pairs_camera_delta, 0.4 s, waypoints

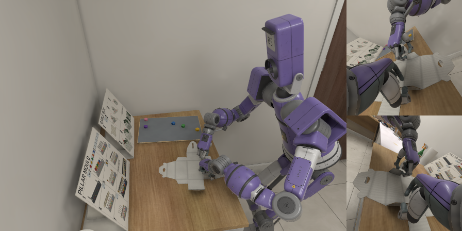R 176 237 1334, -2 88 47, -46 41 -79, 11, tips 17 29 107, 17 65 108, 6 44 74, -10 41 66. L 175 307 1229, -1 80 60, 43 55 -72, 10, tips 18 -30 106, 18 -65 107, 6 -44 74, -10 -40 66. Base. Camera 948, -3 -84 -54

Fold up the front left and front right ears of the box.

R: position x=-2 y=+13 z=-6 rotation rx=-1.5 ry=+12.2 rz=+9.6 grip=-1 thumb thumb_x=+1 thumb_y=+1 thumb_z=-1 index index_x=+0 index_y=-1 index_z=+0 middle middle_x=+0 middle_y=+0 middle_z=+0 ring ring_x=+0 ring_y=+0 ring_z=+0 | L: position x=-2 y=-2 z=+15 rotation rx=+2.4 ry=-13.3 rz=-6.7 grip=-1 thumb thumb_x=+0 thumb_y=+1 thumb_z=+0 index index_x=+0 index_y=+1 index_z=-1 middle middle_x=+0 middle_y=+0 middle_z=+0 ring ring_x=+0 ring_y=+0 ring_z=+0 | base forward=+0 left=+0 turn_left=+0.0
